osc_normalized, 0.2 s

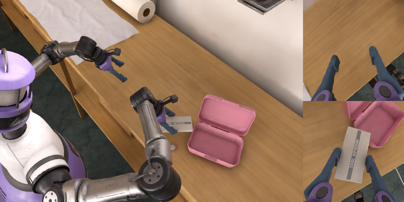R 537 -238 82, 45 -34 -82, -60 -80 0, 68. L 521 88 137, 55 -28 -79, -46 -89 0, 82. Camera 116 -606 970, 39 46 -80, 77 -64 0

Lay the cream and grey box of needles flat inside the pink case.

[0.092, -0.240, 0.071, -0.002, 0.009, -0.191, -0.27, 0.000, -0.001, 0.000, 0.000, 0.000, 0.000, -0.65]
